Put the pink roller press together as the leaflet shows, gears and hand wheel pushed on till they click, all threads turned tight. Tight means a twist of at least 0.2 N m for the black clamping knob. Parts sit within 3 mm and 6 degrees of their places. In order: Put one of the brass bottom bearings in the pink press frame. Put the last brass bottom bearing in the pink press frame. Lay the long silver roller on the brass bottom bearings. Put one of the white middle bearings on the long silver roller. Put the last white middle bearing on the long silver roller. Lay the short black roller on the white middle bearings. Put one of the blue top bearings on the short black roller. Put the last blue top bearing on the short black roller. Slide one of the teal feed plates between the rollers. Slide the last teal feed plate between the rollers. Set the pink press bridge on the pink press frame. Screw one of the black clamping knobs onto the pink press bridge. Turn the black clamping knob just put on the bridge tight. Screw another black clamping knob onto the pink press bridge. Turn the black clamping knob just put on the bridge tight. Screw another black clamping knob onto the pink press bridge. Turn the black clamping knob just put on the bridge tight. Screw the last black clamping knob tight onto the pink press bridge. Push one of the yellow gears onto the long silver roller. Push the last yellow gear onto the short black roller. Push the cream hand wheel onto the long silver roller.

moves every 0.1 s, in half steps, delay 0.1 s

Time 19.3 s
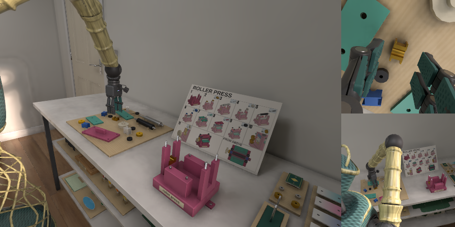C520 R425591499500600500462500407049e414448416

hold
hold
R498500500500500500485
hold
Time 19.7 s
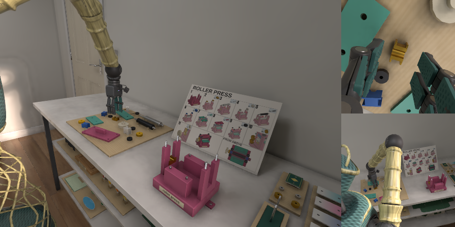C520 R426591499500600500462500407049e414448416

R500500500
hold
R500506500
R502518500e510516503
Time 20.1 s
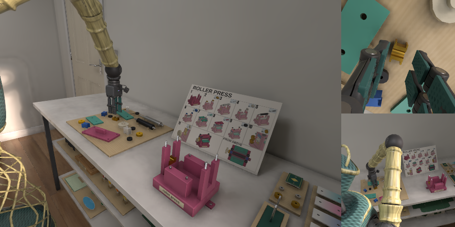C520 R426592499500600500462500407034e414448416

R504530500500502502500
R502536498
R500536498
R498528500
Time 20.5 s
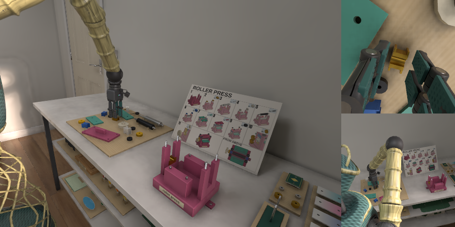C520 R426598499499600500461499408034e417453417

R500520500
hold
R500500500
R498498500500500498474
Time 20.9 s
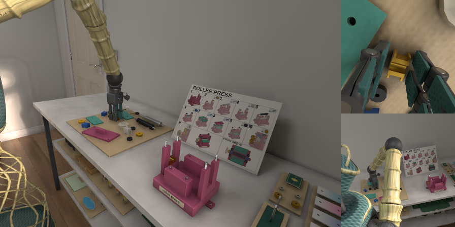C520 R426602499499600500461499408034e417455420

hold
hold
hold
hold
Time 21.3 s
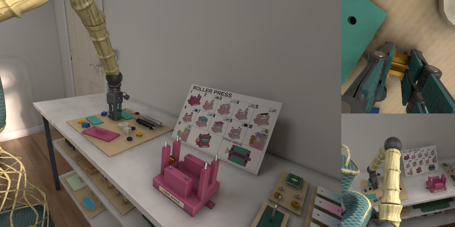C520 R426602499500600500461500408021e416455420

hold
R500486500
R502470496
R511452485500496500500e508478460
R524442469500492502500e516474439
